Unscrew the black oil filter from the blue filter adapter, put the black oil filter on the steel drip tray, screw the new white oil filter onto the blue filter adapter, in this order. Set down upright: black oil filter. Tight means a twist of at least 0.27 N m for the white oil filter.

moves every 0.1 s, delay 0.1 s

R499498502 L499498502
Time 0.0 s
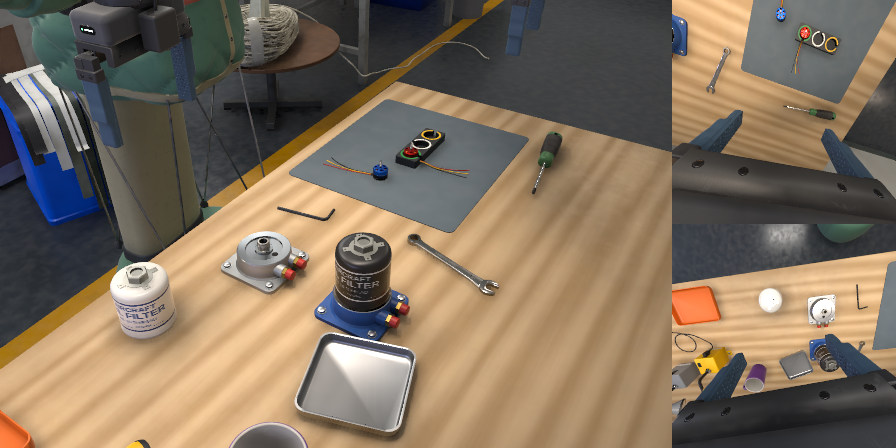C538 R446578398500600500547500588110e325537435 L569586475500600500547500588110e553549600

R505501502500506500500
R514506502500514500500
R526513504500525500500
R536518505500535500500
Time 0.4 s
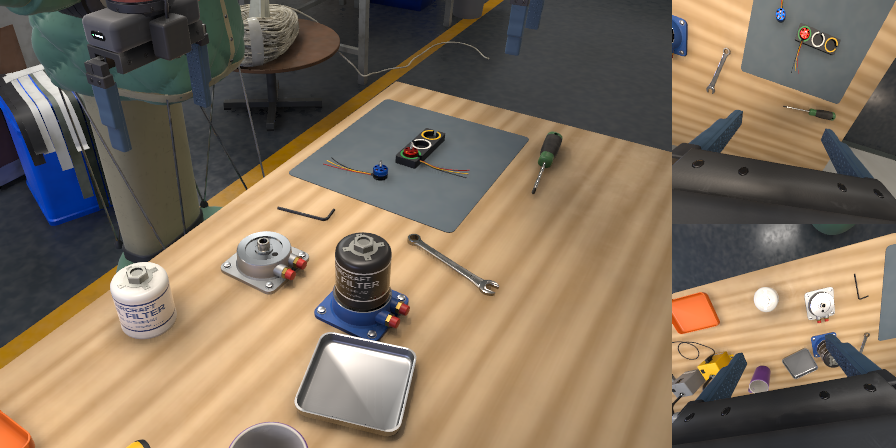C538 R450581398500600500560500580110e328534436 L569586475500600500547500588110e553549600

R542520505499541500500 L500499502
R544522504499543499500
R543522504500543499500
R543522505500543499500
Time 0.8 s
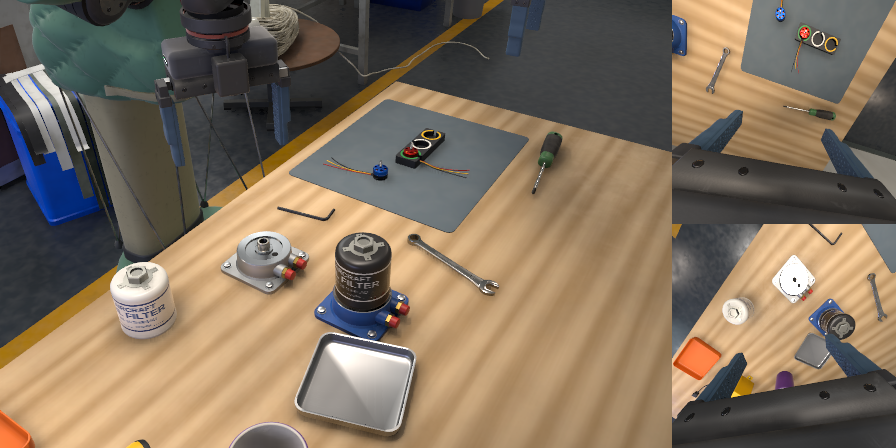C538 R469591399499600500595501531110e345519437 L569586475500600500547500588110e553549600

R543520505499542499500 L499498501
R544521505499543499500
R543522504500543499500
R543523504500543499500e563498500
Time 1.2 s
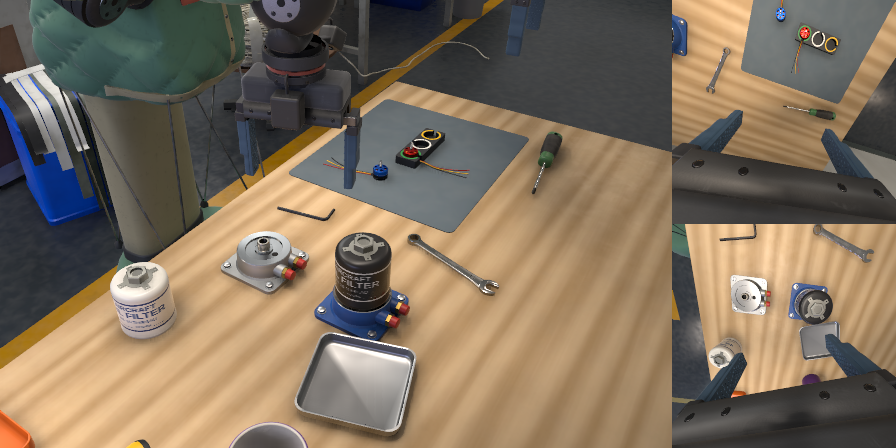C538 R485599401499600500597501475110e369508439 L569586475500600500547500588110e553549600

R538524504499541499500e552511494
R530527503499537499500e540522488
R517526502500530499500e530520490
R506522501500524499500e524512495
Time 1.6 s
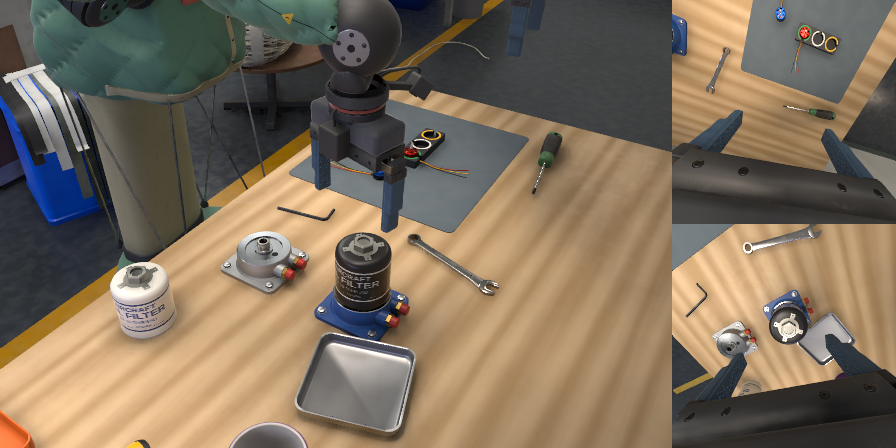C538 R503613402499600500562501421110e387509438 L569586475500600500547500588110e553549600

R500512502499514499500e517507498
R499503502499505499500
hold
R500497501500500500500
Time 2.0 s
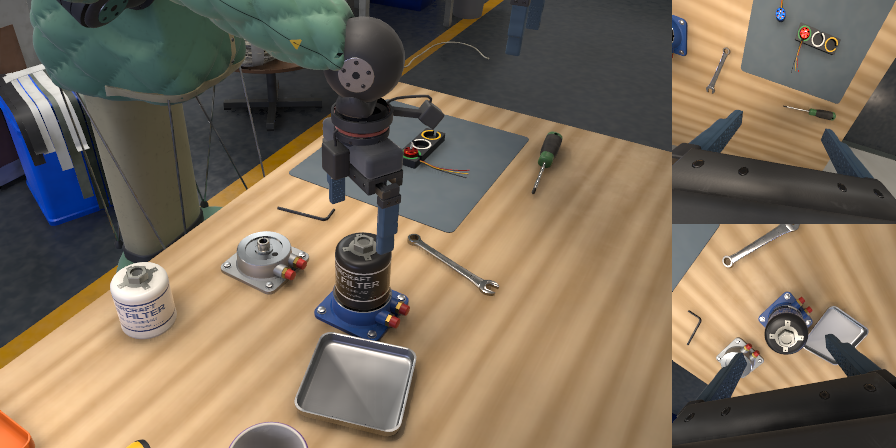C538 R504618402500600500547500412110e391511438 L569586475500600500547500588110e553549600

hold
hold
hold
L499498502
R498496503
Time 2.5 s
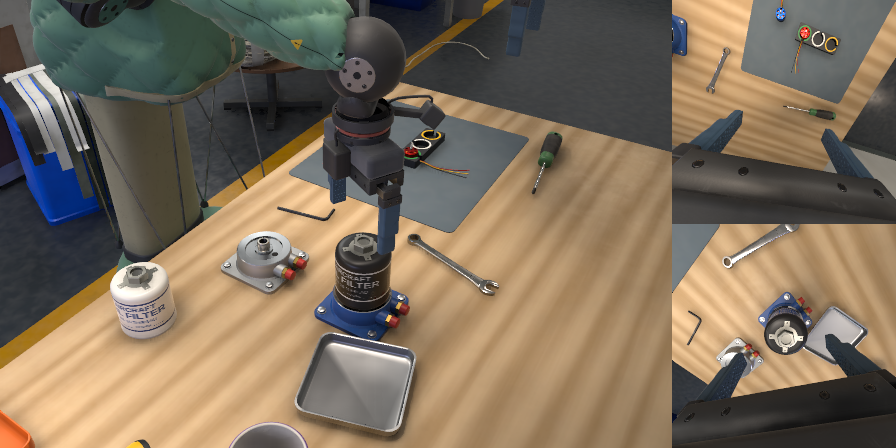C538 R504618402500600500547500412110e391511438 L569586475500600500547500588110e553549600

R498496503
hold
hold
R500499501500501500500
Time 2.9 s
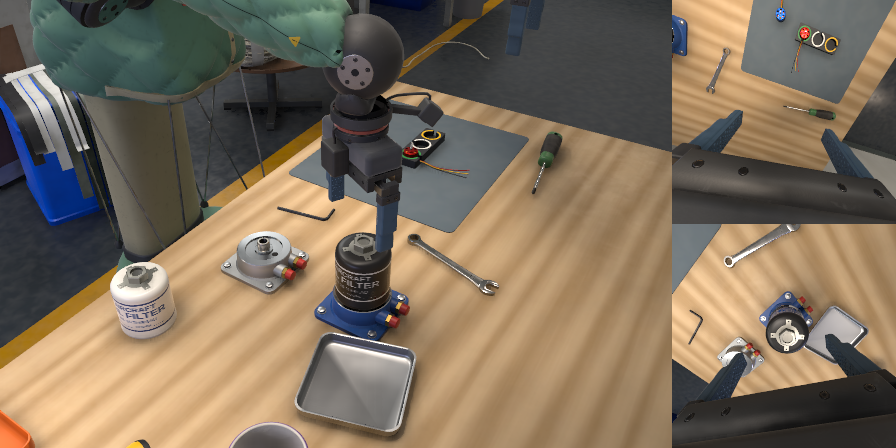C538 R503617402500600500547500412110e391510438 L569586475500600500547500588110e553549600

R501508500500509500500
R502519499500518500500
R502530499500519500500
R502537500500515500500
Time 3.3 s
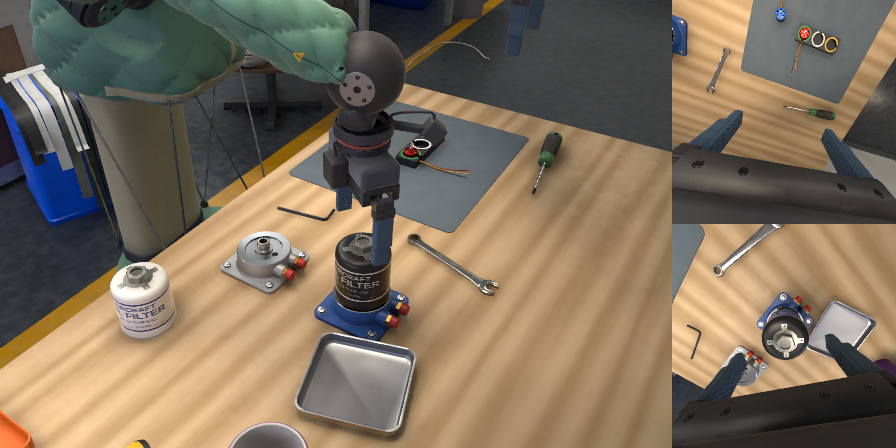C538 R504624402500600500531500405110e394511438 L569586475500600500547500588110e553549600

R501536501499509500500
R499531501499504500500
R498521502
R499512502500500499460
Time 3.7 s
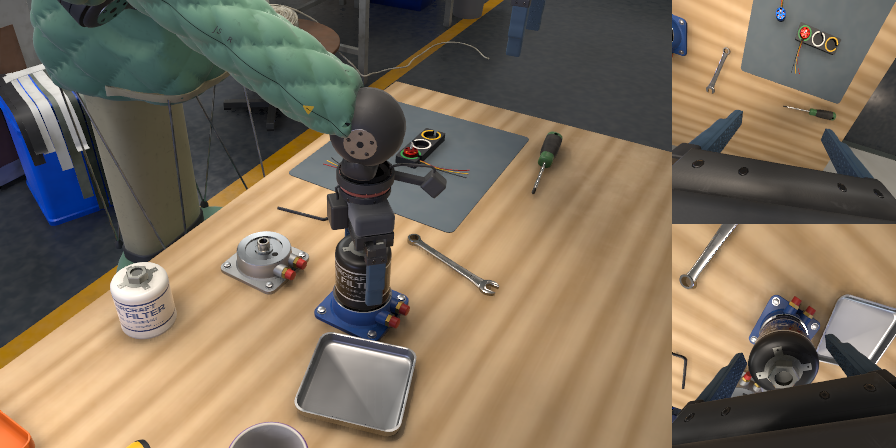C538 R505639401500600500519500402110e401515437 L569586475500600500547500588110e553549600

R499505501500500500460
R499500501500500500460
R500498501500500500460
R500497501500500500460
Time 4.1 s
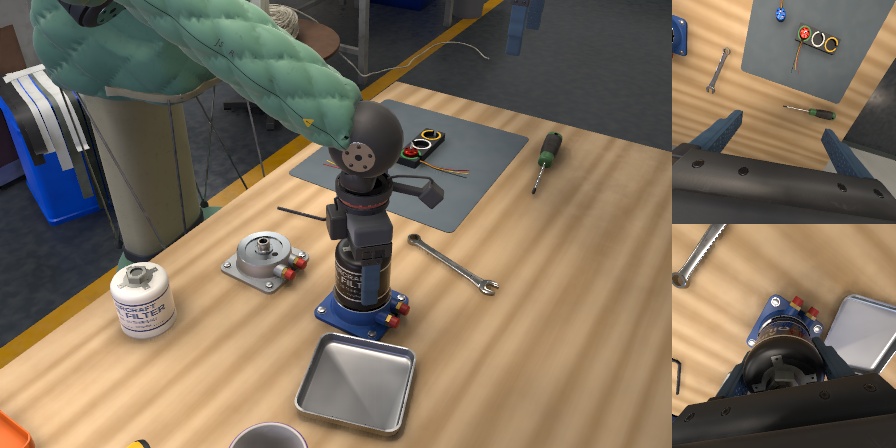C538 R504642401500600500519500402075e402517436 L569586475500600500547500588110e553549600

R500497502500500500490
R500497502500500500490
R500497502500500500490
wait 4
R500497502500492500500
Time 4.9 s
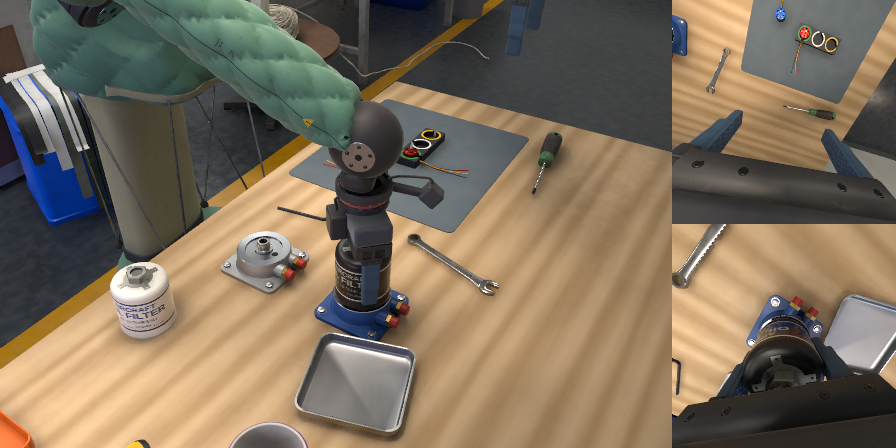C538 R504642401500600500519500402075e402517436 L569586475500600500547500588110e553549600

R500497502500481500500
R500497502500467500500
R500497502500455500500
R500497502500448500500
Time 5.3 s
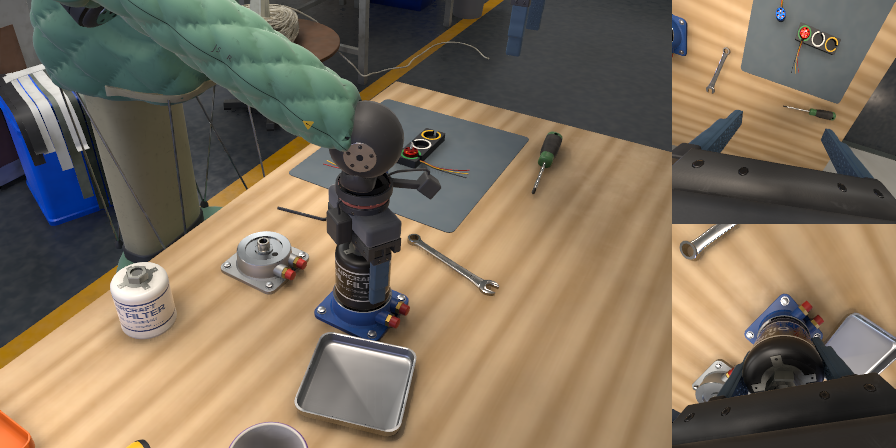C538 R504642401500600500544500410075e399520434 L569586475500600500547500588110e553549600

R500497503500444500500e497525487
R500497503500443500500
R499497503500441500500
R499497503500443500500
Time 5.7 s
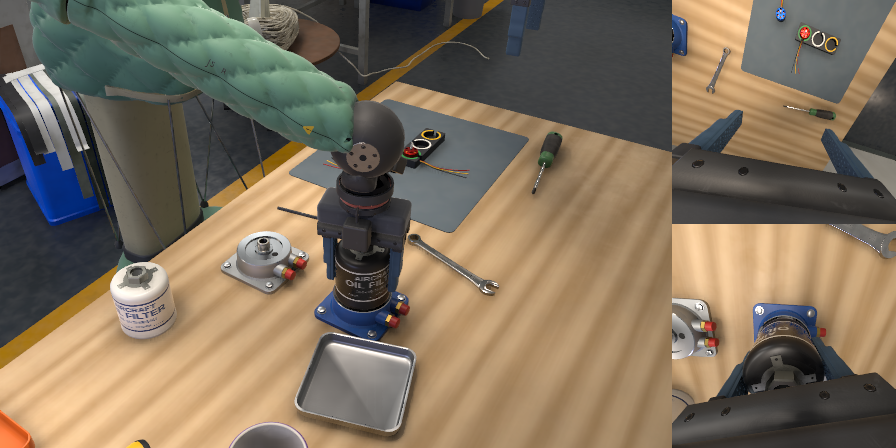C538 R505642401500600499598500480075e394528429 L569586475500600500547500588110e553548601

R499497504501443500500
R499497504501443500500
R498497504500443500500 L499498502
R498497503500444500500
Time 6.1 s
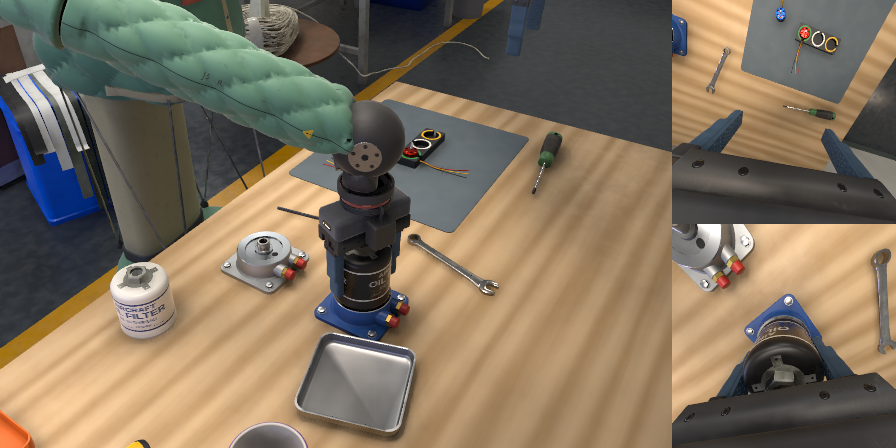C538 R505642401500600499580500560075e389535425 L569586475500600500547500588110e553548601

R497497503500442500500
R497497503500443501500
R497497503500443501500
R497497502500443501500
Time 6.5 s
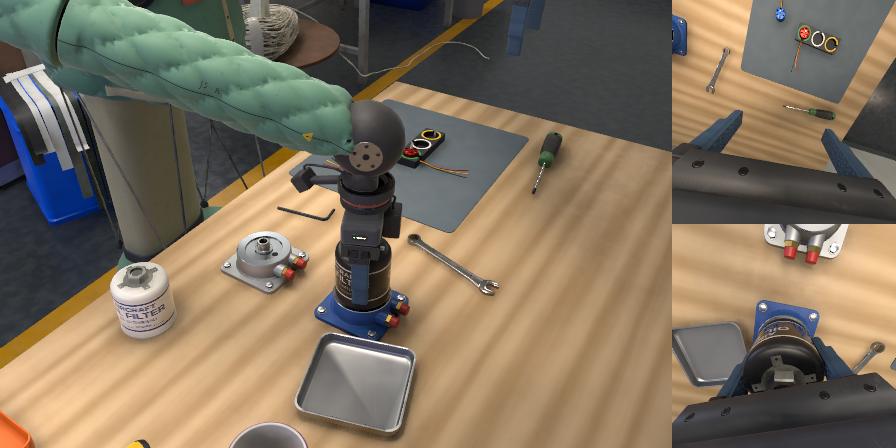C538 R505642401501600500506500600075e387540423 L569586475500600500547500588110e553548601

R497498502500445501500
R497498501500445500500
R497498501500446500500
R497498501500445500500
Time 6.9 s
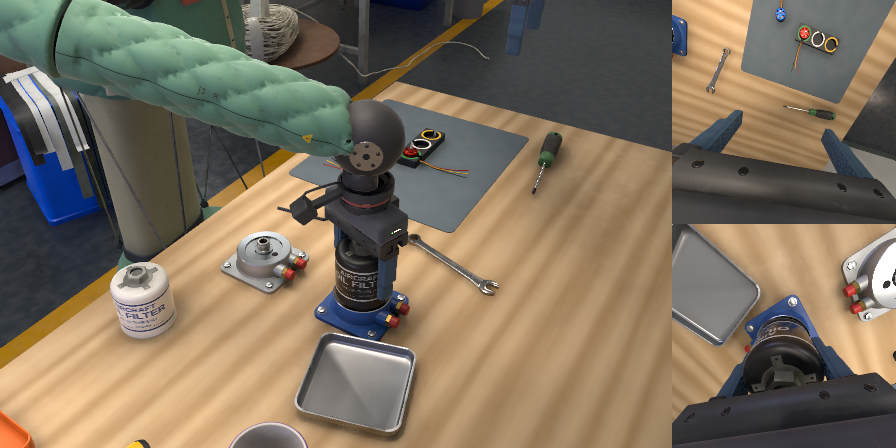C538 R505641402500600500431500572075e385544422 L569586475500600500547500588110e553548601

R497498500500446500500e506513497
R497498500500446500500
R498498500499445500500
R498498500499445500500e507512497
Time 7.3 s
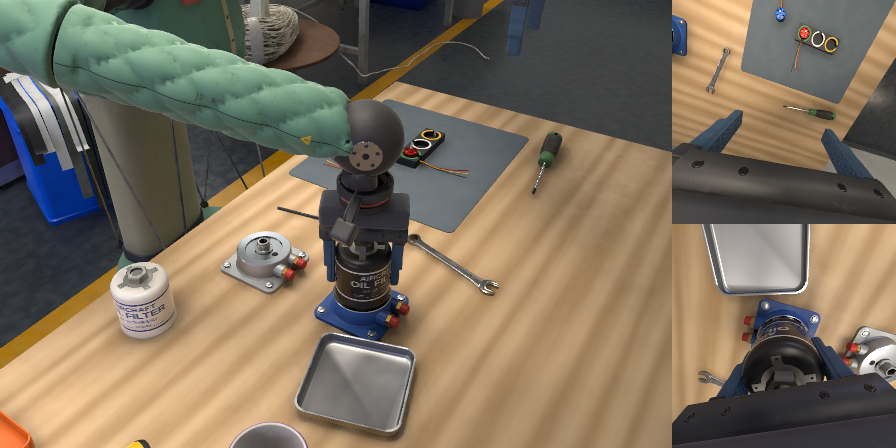C538 R505641402500600500401500510075e384548421 L569586475500600500547500588110e553549600

R498498500499447500500
R498498500500445500500
R499498500500456500516
R499498500500477500500
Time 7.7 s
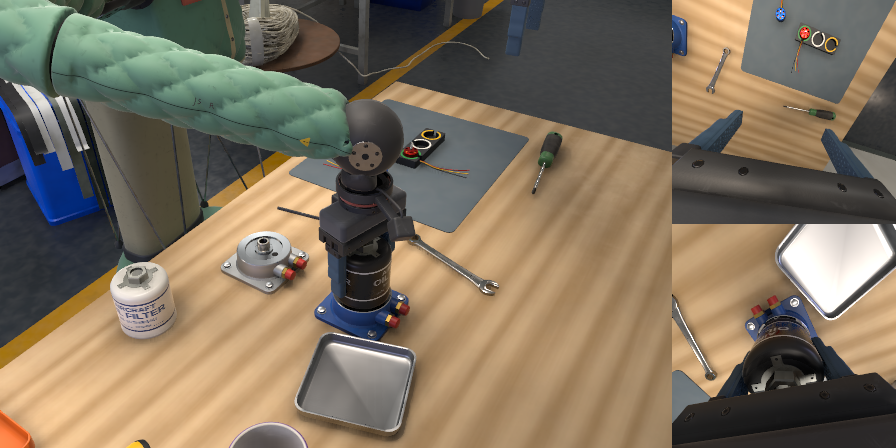C538 R505641402500600500430500428075e383551420 L569586475500600500547500588110e553549600

R499498500500493500500
hold
R500497502
L499498502
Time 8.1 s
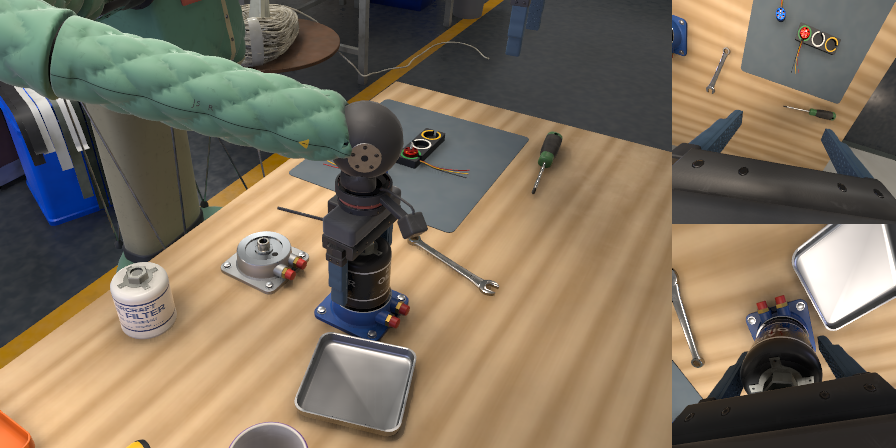C538 R504642401500600500440500420091e383552420 L569586475500600500547500588110e553549600

hold
hold
hold
R499498501499523500500e509502500
R500498501499546500500
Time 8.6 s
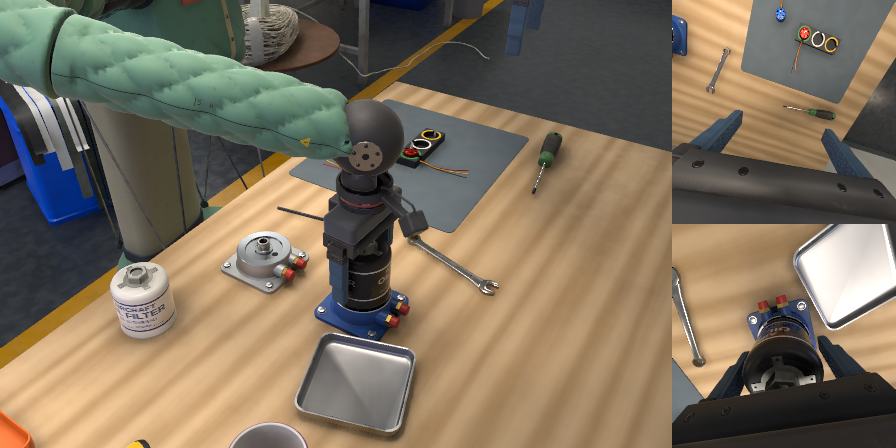C538 R505641401500600500440500420091e383551420 L569586475500600500547500588110e553549601

R500498501500553500500
R499498502500554500500
R499498502500554500500e511498501
R499497501500553500500
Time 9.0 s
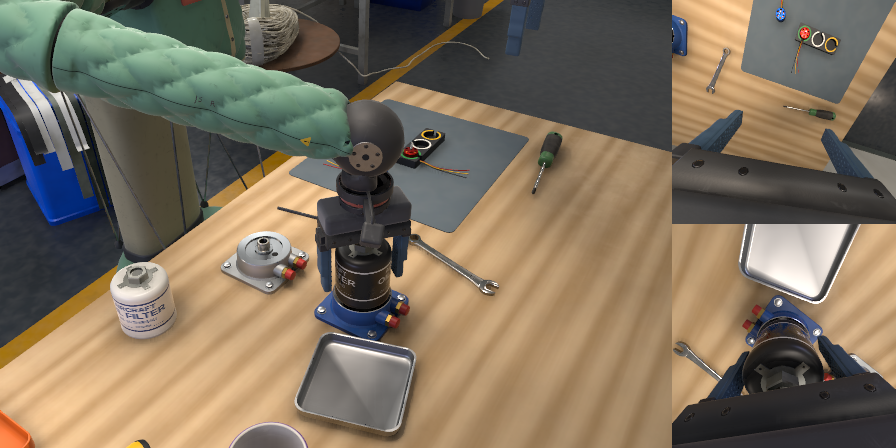C538 R505641401500600500404500472091e384549421 L569586475500600500547500588110e553549601

R499498501500555500500
R500498501500555500500
R500498502500554500500
R499497501499555500500
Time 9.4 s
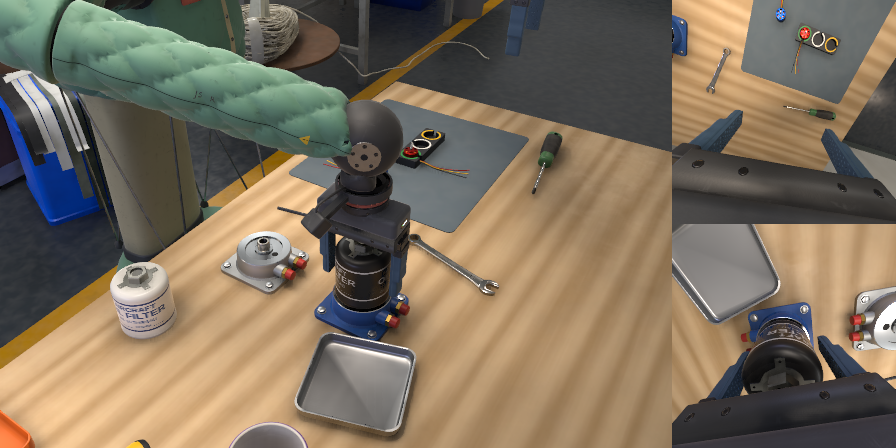C538 R505641401500600500419500559091e385546421 L569586475500600500547500588110e553549600

R499498501500557500500
R499497501500557500500
R499498501500556500500
R499498502500557500500
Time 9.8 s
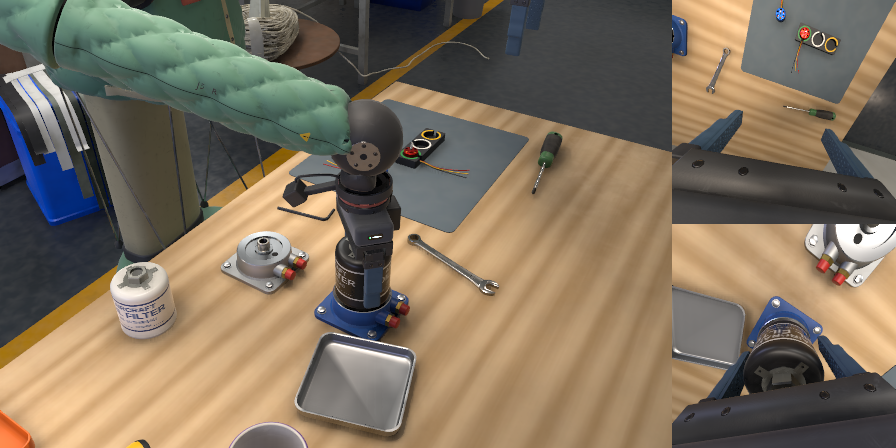C538 R505641401500600500490500599091e386541423 L569586475500600500547500588110e553549600

R499498501500556500500
R500497501500557500500
R500497501500557500500
R499498502500556500500
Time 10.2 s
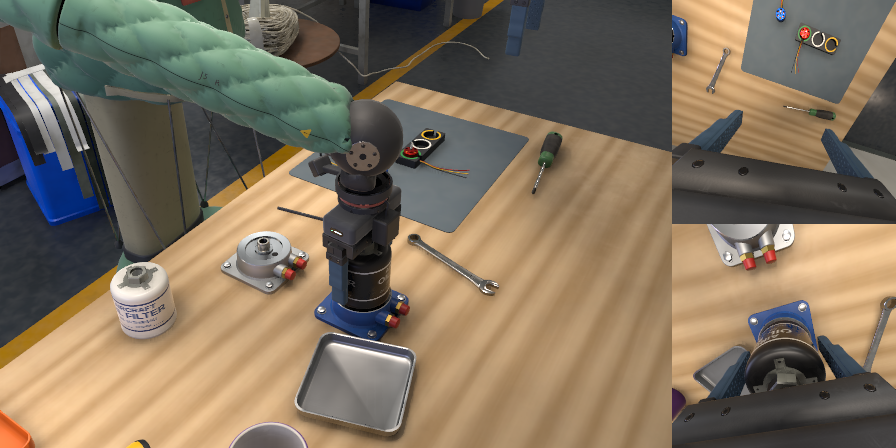C538 R505641401500600500560500580091e389535425 L569586475500600500547500588110e553549600

R499498502500556500500e522487508
R499498501500556500500
R500497501500556500500
R500497502500557500500
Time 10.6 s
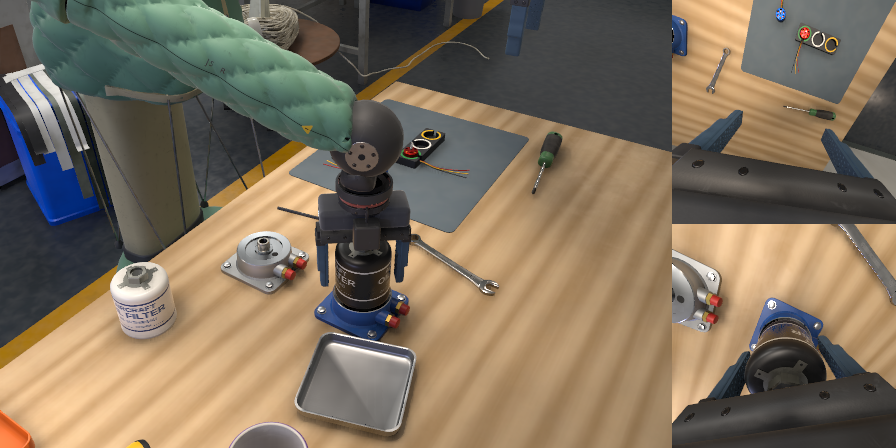C538 R505641401500600500600500496091e394527429 L569586475500600500547500588110e553549600

R499498501500559500500
R499497501500559500500
R499498501499559500460e530484515
R500498502499544500460
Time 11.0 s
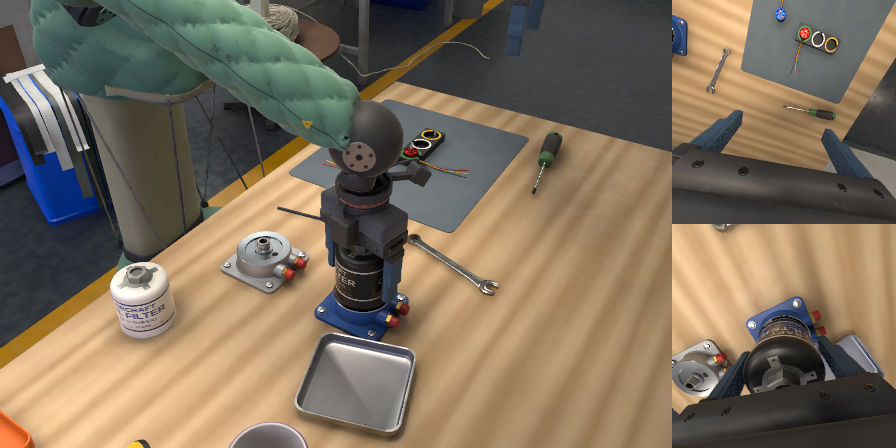C538 R504641401500600500561500421091e400519434 L569586475500600500547500588110e553549600

R500497502500520500460
R499498501500505500460
R498498501500499500490
R499498502500499500490
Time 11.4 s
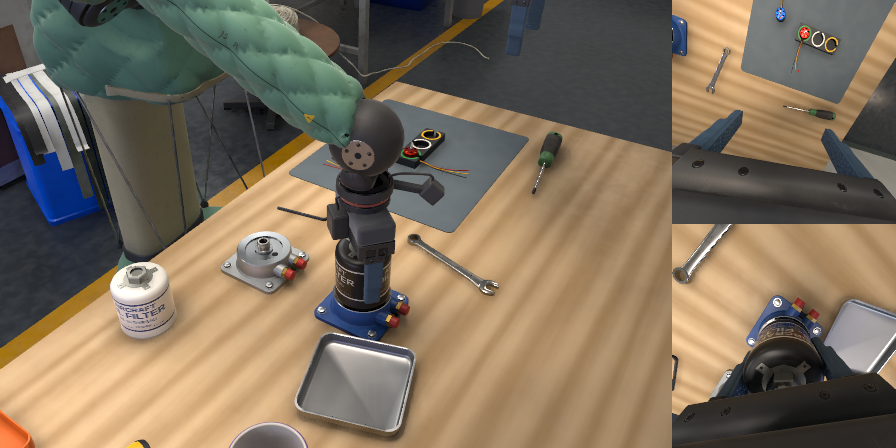C538 R505641401500600500525500403075e405513438 L569586475500600500547500588110e553549600

R499498502500499500490
hold
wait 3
R499498502500475500500
R499498502500450500500
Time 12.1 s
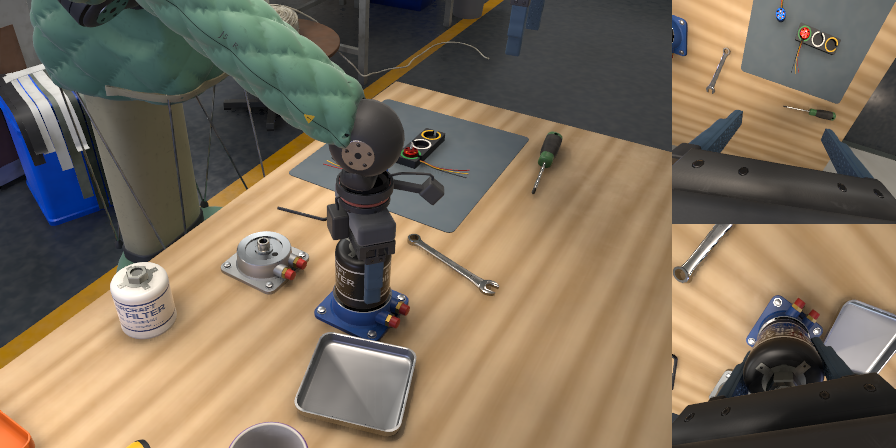C538 R505641401500600500525500403075e405514438 L569586475500600500547500588110e553549600

R498498502500441500500e491530482
R498498502500439500500
R499498502500441500500
R499498502500443500500
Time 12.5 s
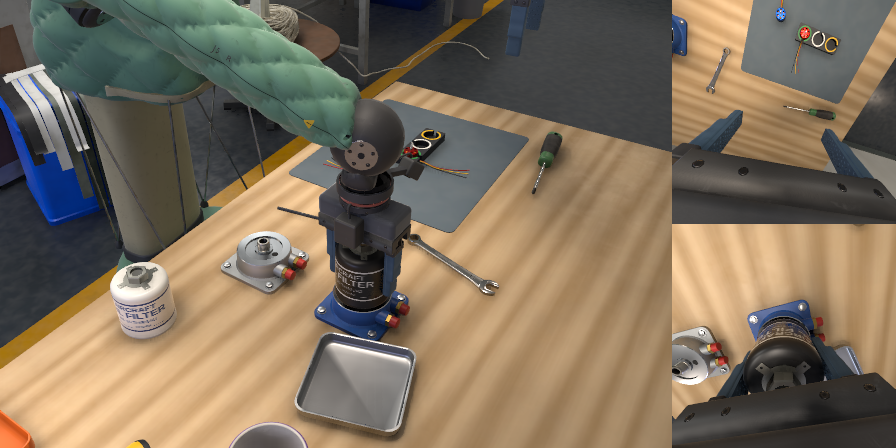C538 R505641401500600499587500452075e397522432 L569586475500600500547500588110e553549601

R499498502500442500500
R498498502501442500500
R498498502500441500500
R498498502500442500500
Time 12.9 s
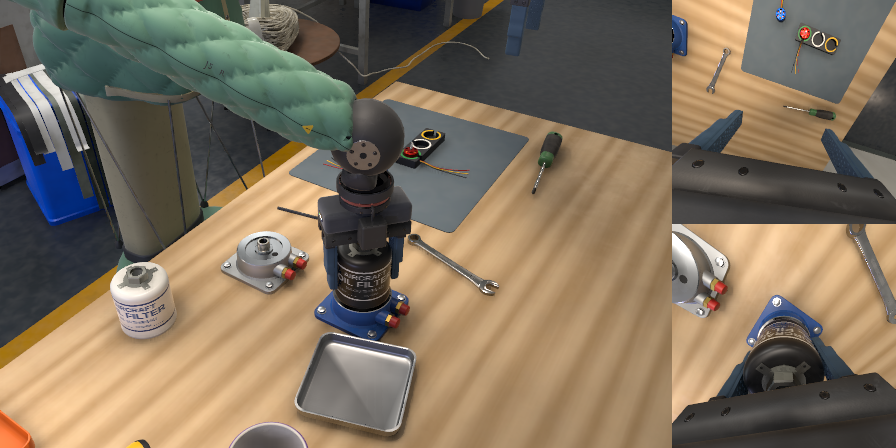C538 R505641401500600499594500534075e391531427 L569586475500600500547500588110e553549601

R498498502500443501500
R498498502500442501500
R498498502500442500500
R498498502500442500500
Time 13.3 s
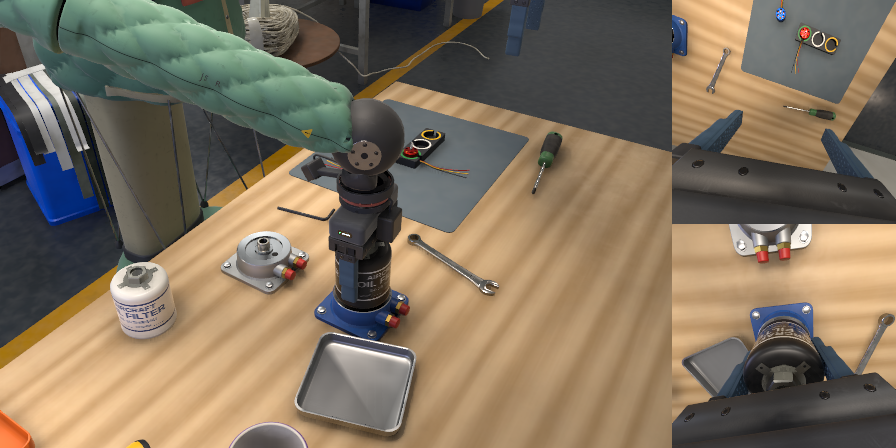C538 R505641401500600500536500593075e388537424 L569586475500600500547500588110e553549601

R498498502500442501500
R498498502500445500500
R498498502500445500500
R498498501500444500500
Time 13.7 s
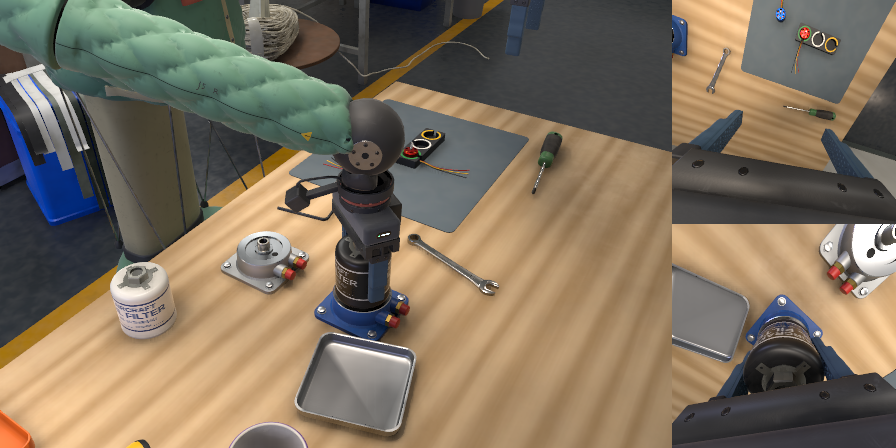C538 R505641401500600500455500589075e386542423 L569586475500600500547500588110e553549601

R498498501500445500500
R498498501500445500500
R498498501500446500500
R498498501500445500500
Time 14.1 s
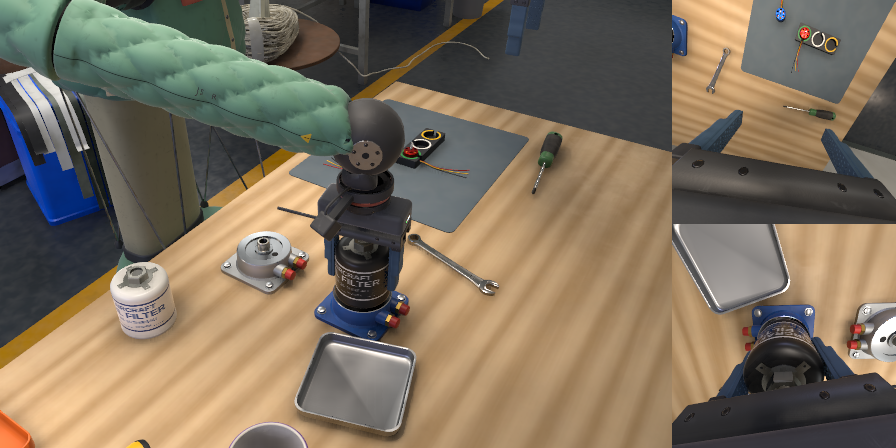C538 R505641401500600500404500528075e385546421 L569586475500600500547500588110e553549601

R498498501500446500516
R498498501500462500500e507512497
R499498501500484500500
hold
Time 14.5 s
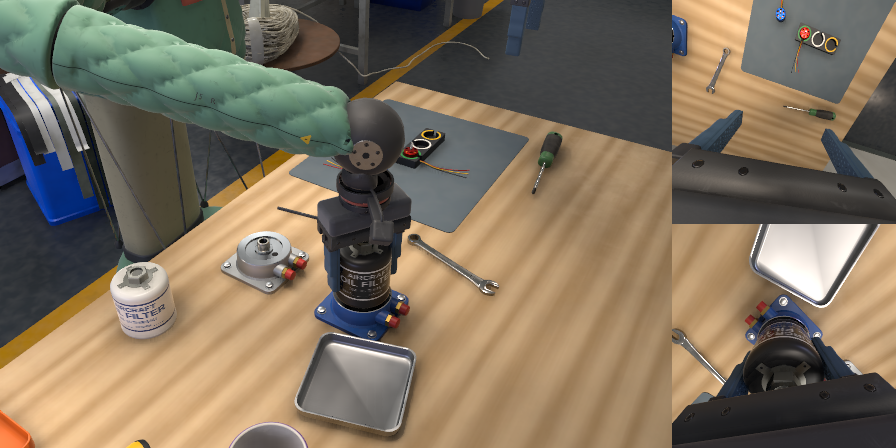C538 R505641401500600500410500457080e383549420 L569586475500600500547500588110e553549600

hold
R499498502499517500500
R499498501499539500500
R500497501500550500500
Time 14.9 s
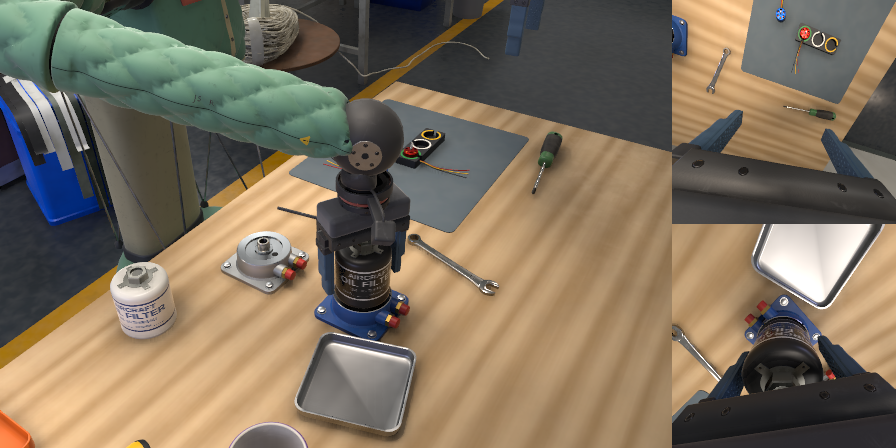C538 R504641401500600500407500463091e383549420 L569586475500600500547500588110e553549600

R500498501500554500500
R499498502500553500500
R499497501500554500500
R499498501500555500500
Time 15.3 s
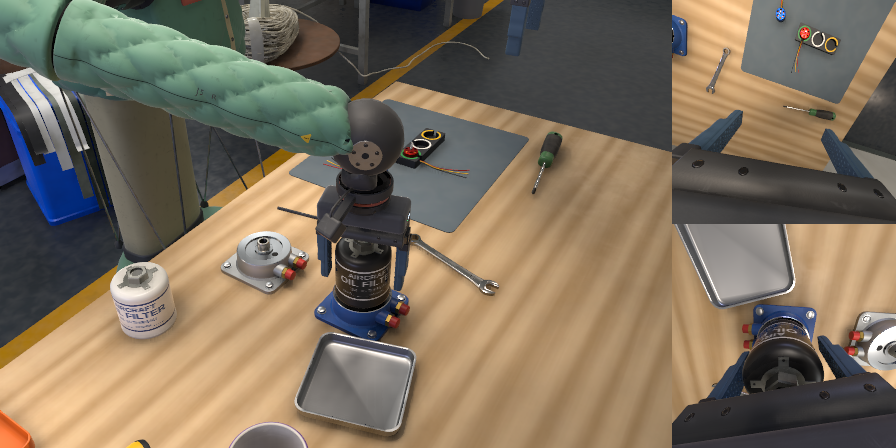C538 R505641401500600500404500529091e385545422 L569586475500600500547500588110e553549600

R499498501500556500500
R500498502500556500500
R500498502500556500500
R499497501500557500500
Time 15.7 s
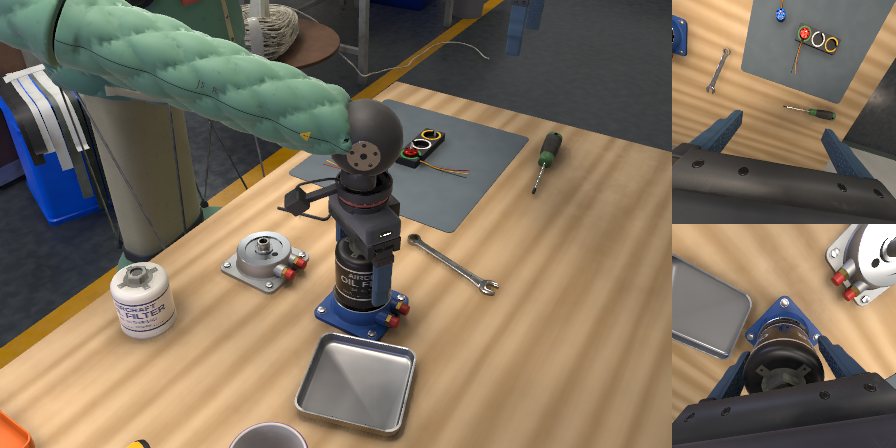C538 R505641401500600500457500590091e387540423 L569586475500600500547500588110e553549600

R499497501500557500500
R499497501500557500500
R499498501500556500500e521487507
R499498502500557500500
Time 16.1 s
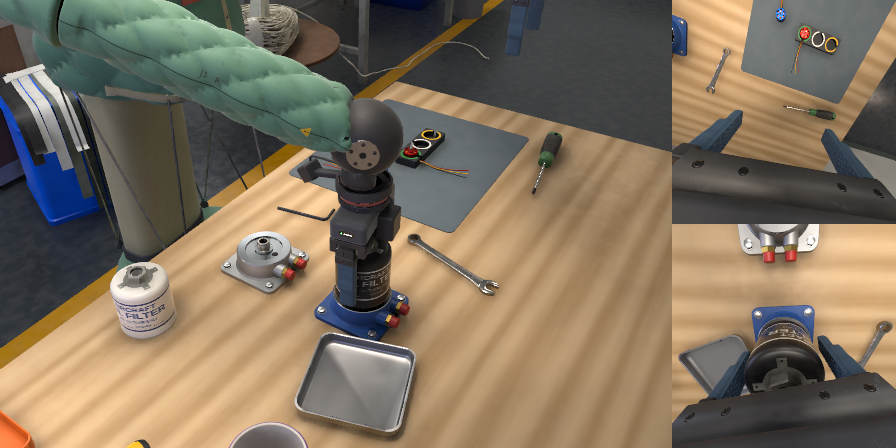C538 R505641401500600500549500587091e389534426 L569586475500600500547500588110e553549600

R500497502500556500500
R500498501500557500500
R499498501500557500500
R499498501500559500500
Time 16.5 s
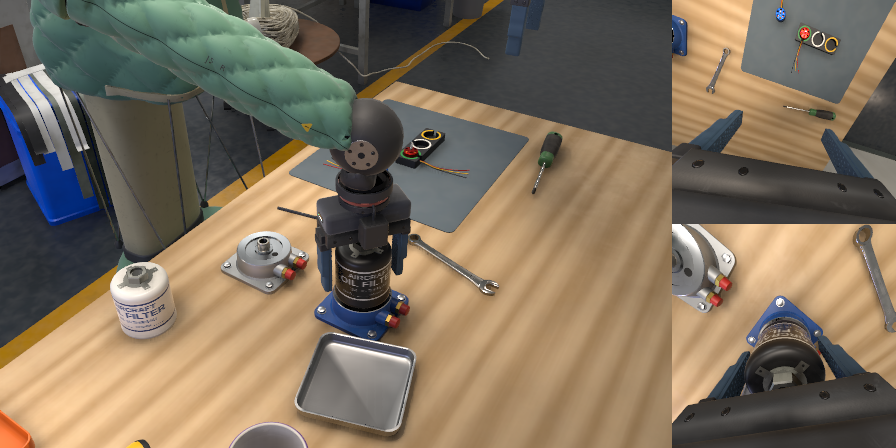C538 R505641401500600500598500520091e394526430 L569586475500600500547500588110e553549600

R499497501500560500500
R500497502500559500500e530485514
R499498502500560500500
R500497502500560500460
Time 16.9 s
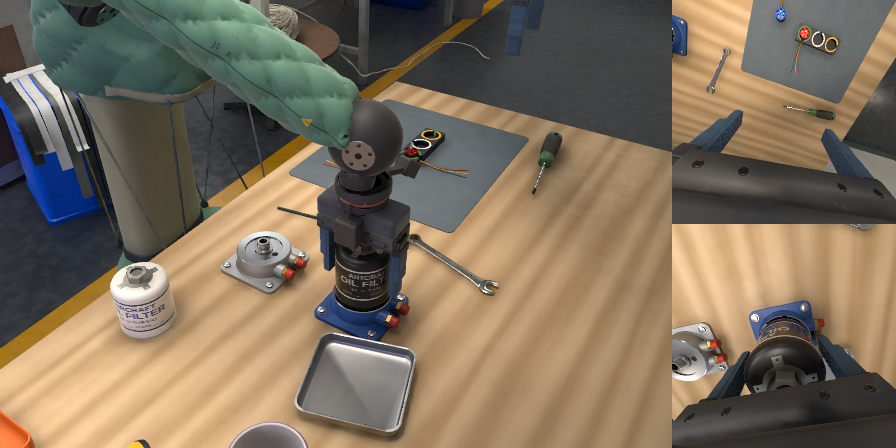C538 R505641401500600500577500437091e401517435 L569586475500600500547500588110e553549600

R499498501500545500460
R499498501499519501460
R499498501500504500460
R499498502500500500460
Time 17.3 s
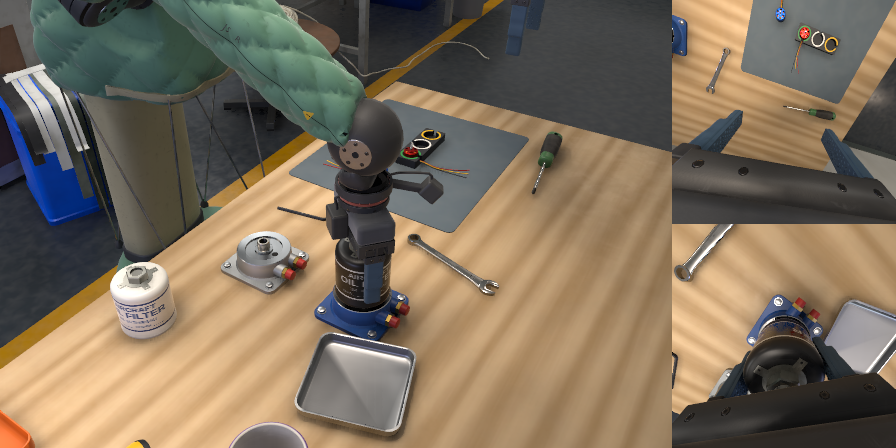C538 R505641401500600500525500403075e408510441 L569586475500600500547500588110e553549600

R499498502500499500490
R499498502500499500490
R500498502500500500490
hold
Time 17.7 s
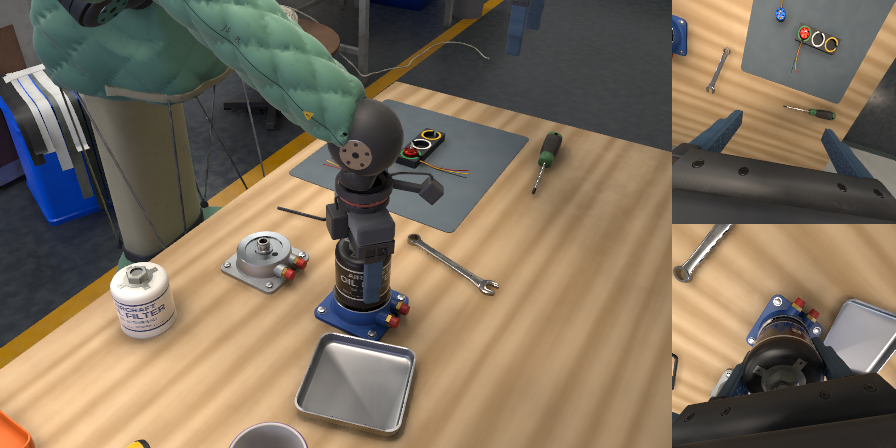C538 R505641401500600500525500403075e408510441 L569586475500600500547500588110e553549600

hold
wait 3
R499498502500474500500e500517489
R499498502500450500500
R499498502500442500500
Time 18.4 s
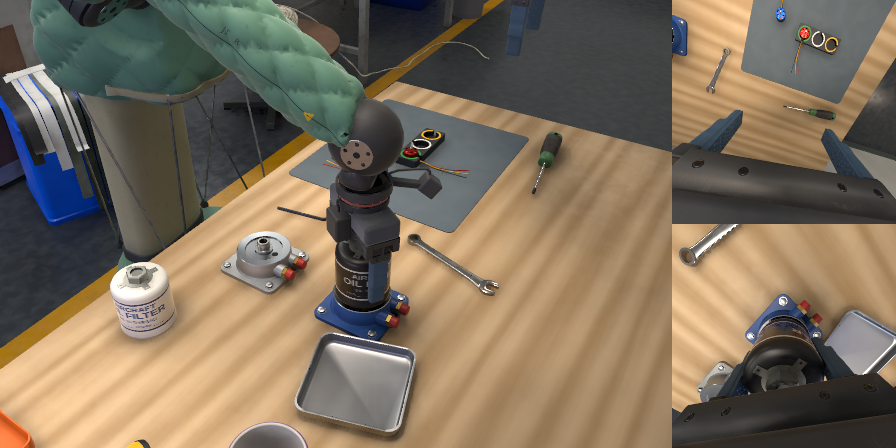C538 R505641401500600500539500408075e407511440 L569586475500600500547500588110e553549600

R499498502500440500500
R500498503500439500500e491531482
R499498503500440500500
R499498503501441500500
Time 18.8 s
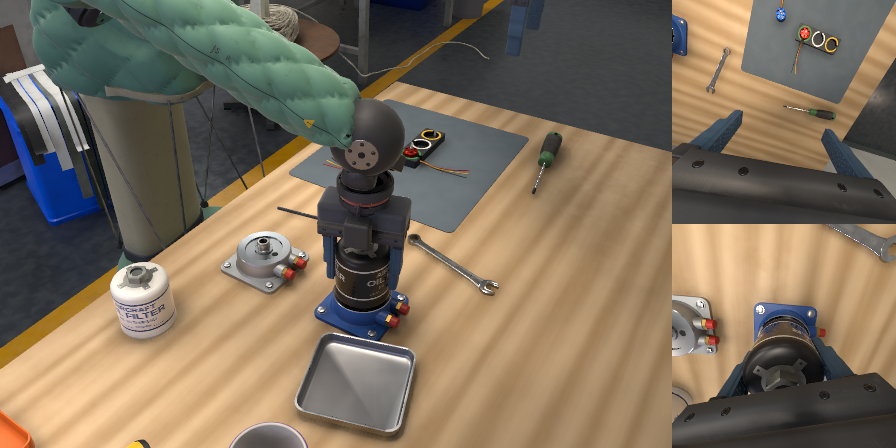C538 R505641401500600499599500483075e398521433 L569586475500600500547500588110e553549601

R499498503501442500500
R498498503501441500500
R498498503501443500500e502521491
R498498503500443501500
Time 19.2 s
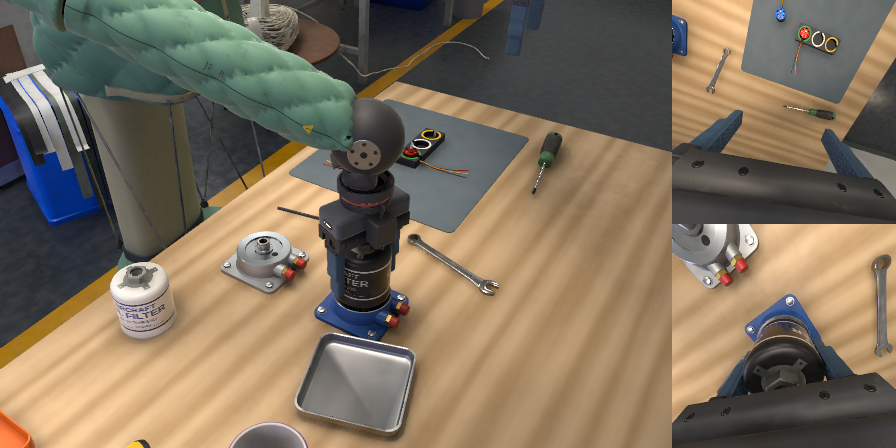C538 R505641401500600499577500564075e392530427 L569586475500600500547500588110e553549601

R498498503500443501500
R497498503500443501500 L500499502
R497498502500443501500
R497498502500442501500 L499498502
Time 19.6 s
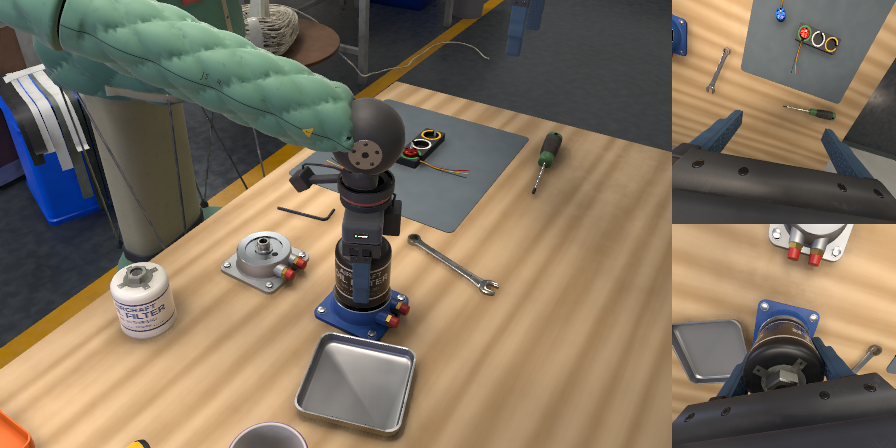C538 R505641401500600500514500599075e389536425 L569586475500600500547500588110e553549601

R497498502500444500500
R497498501500444500500
R497498501500444500500
R497498501500445500500
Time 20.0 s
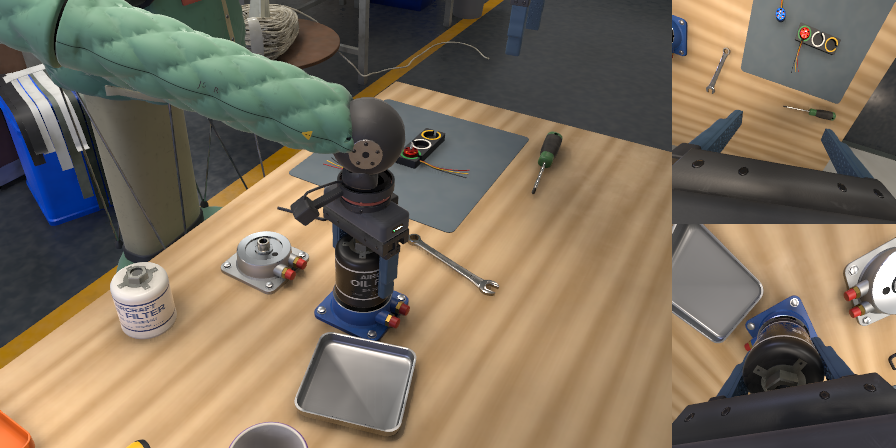C538 R505641402500600500427500568075e386541423 L569586475500600500547500588110e553549601

R498498501500445500500
R498498500500446500500
R498498500500446500500
R498498500500447500516e506513497
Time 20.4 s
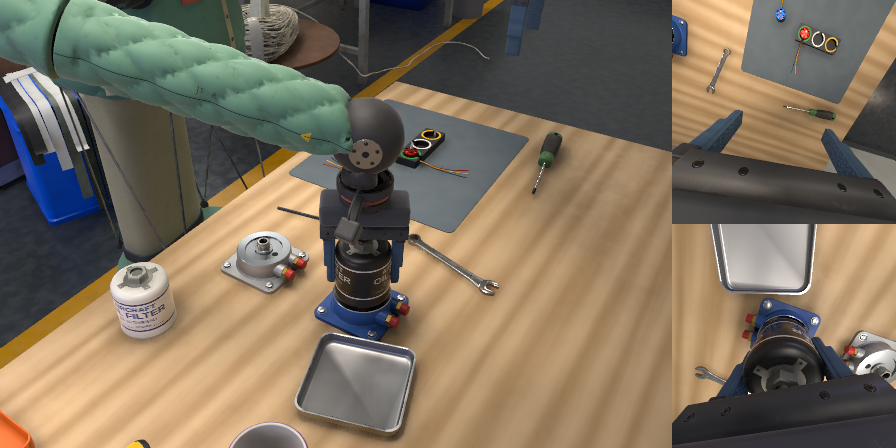C538 R505641402500600500400500493075e385545422 L569586475500600500547500588110e553549600

R498498500500467500500
R499498500500487500500
hold
R499498501499502500500
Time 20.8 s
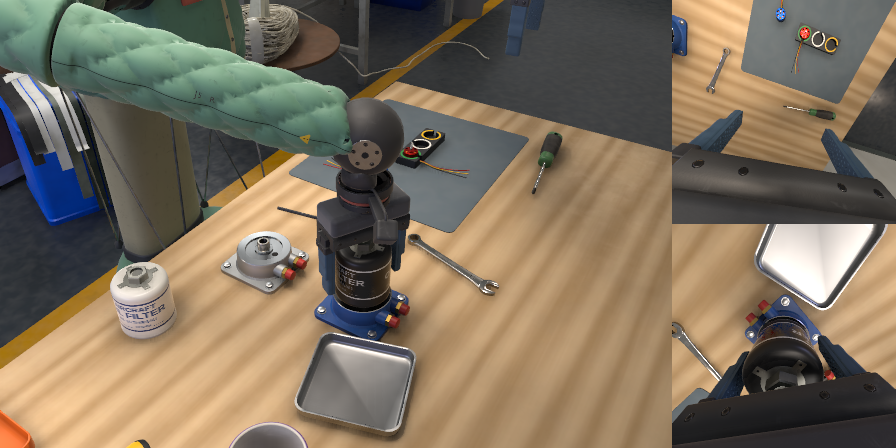C538 R505641401500600500411500455091e384548421 L569586475500600500547500588110e553549600

R499498502499520500500
R499497502500541500500
R499497501500551500500
R500497501500554500500
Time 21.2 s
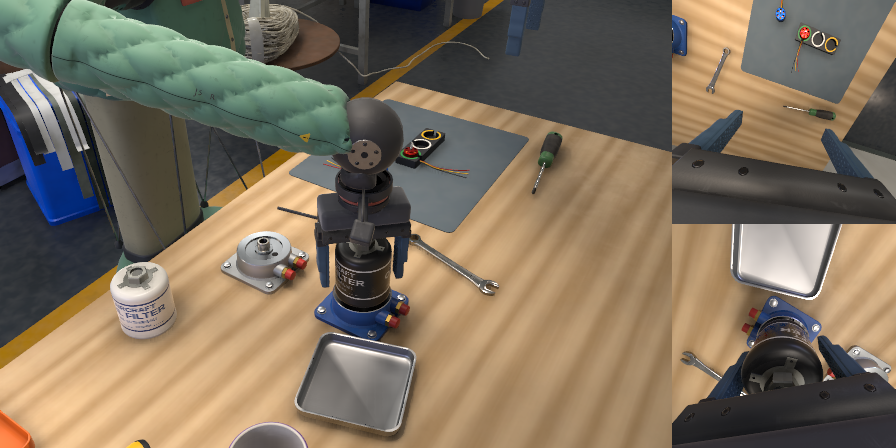C538 R505641401500600500400500493091e384546421 L569586475500600500547500588110e553549601

R499498501500555500500
R499498501500555500500
R499498501500557500500
R500498501500556500500
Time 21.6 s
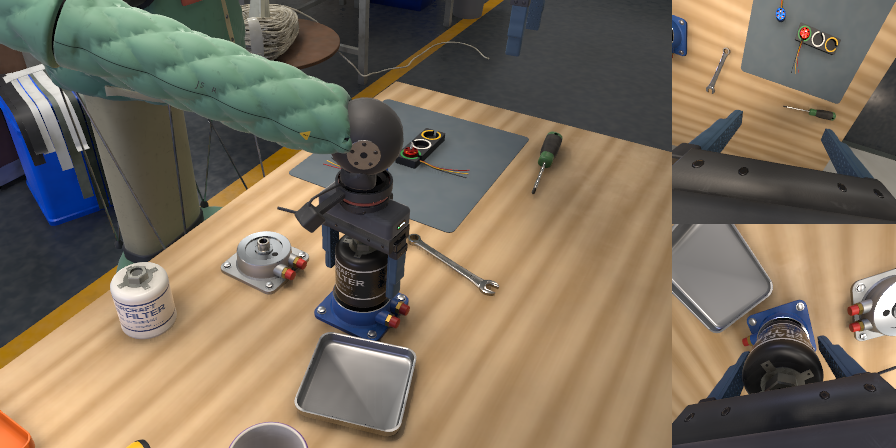C538 R505641401500600500429500570091e386541423 L569586475500600500547500588110e553549600

R499497502500556500500
R499498502500556500500
R500497501500556500500
R499498501500557500500
